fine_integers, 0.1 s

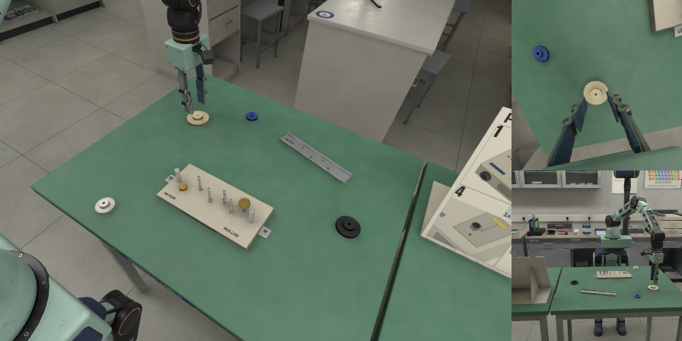R 621 197 68, 1 0 -100, -100 -1 -1, 47. Base. Camera 109 -293 564, 58 31 -75, 52 -85 5
62075,19728,6822,-22228,22084,-93,4675,0,0,0

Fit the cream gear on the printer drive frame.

62215,19708,5322,-22234,22077,-94,4674,2,3,0
